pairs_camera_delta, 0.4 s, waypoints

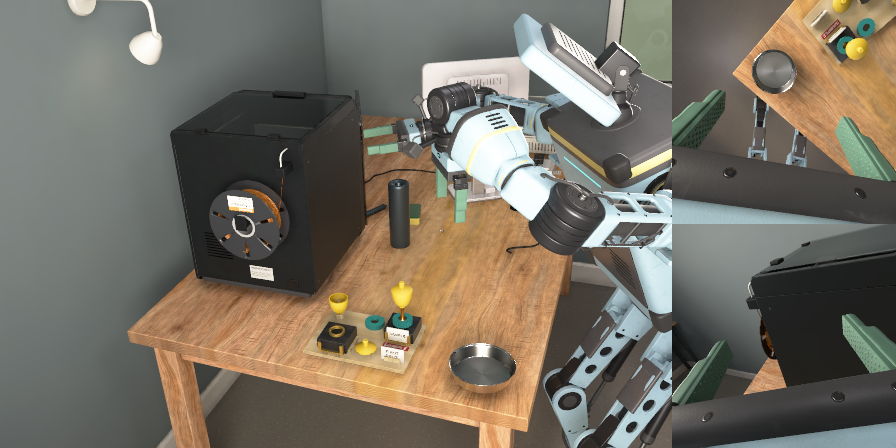R 86 -207 1771, -99 15 3, -4 -46 89, 110. L 230 -42 1417, 6 88 46, -16 -45 88, 110. Base. Camera 1082, -7 -88 -46

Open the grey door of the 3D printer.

R: position x=+0 y=+0 z=-1 rotation rx=+0.0 ry=+0.0 rz=+0.1 | L: position x=+0 y=+0 z=-1 | base forward=-10 left=-58 turn_left=-1.2
